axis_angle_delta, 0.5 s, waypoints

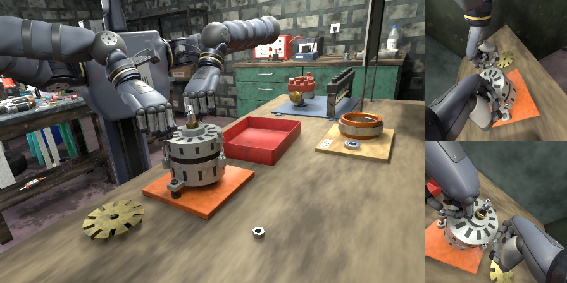R 497 -116 142, 0 -1 -100, 98 21 0, 0, tips 18 36 105, 19 57 108, 6 44 71, -10 40 63, -21 40 57. L 464 12 143, 0 0 -100, -44 90 0, 0, tips 16 -35 105, 19 -56 107, 6 -43 70, -10 -40 62, -21 -40 56. Camera 1002 -344 345, -75 55 -37, 62 78 -9

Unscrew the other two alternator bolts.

right position: 0.1 0.3 0.1; rotation: 0.01 0.00 1.00 43.9; thumb: 0.1 1.0 -0.4; index: 0.2 -1.2 -0.7; middle: 0.0 0.0 -0.6; ring: 0.0 0.0 -0.5; little: 0.0 0.0 -0.3
left position: -0.2 0.1 0.0; rotation: 0.00 0.00 1.00 43.8; thumb: 0.3 -1.1 -0.5; index: 0.2 1.0 -0.5; middle: 0.0 0.0 -0.5; ring: 0.0 0.0 -0.4; little: 0.0 0.0 -0.4
